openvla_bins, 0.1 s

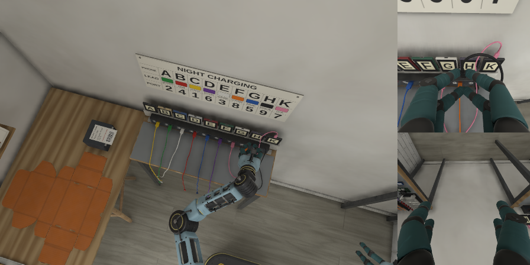R 657 445 1082, 16 -24 96, -96 -26 10, 112, tips 19 -66 131, 19 66 131, -19 66 131, -19 -66 131. L 220 70 1254, 23 -55 80, 96 26 -10, 5, tips 18 9 130, 19 -12 131, -19 -5 130, -19 5 130. Base. Camera 2227, 0 -33 -94

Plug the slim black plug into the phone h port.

128 128 128 128 128 128 255 128 128 128 128 128 128 128 128 128 128 128 128 134 118 133 125 126 127 0 128 128 128 128 128 128 128 128 128 128 128 128 128 128 128
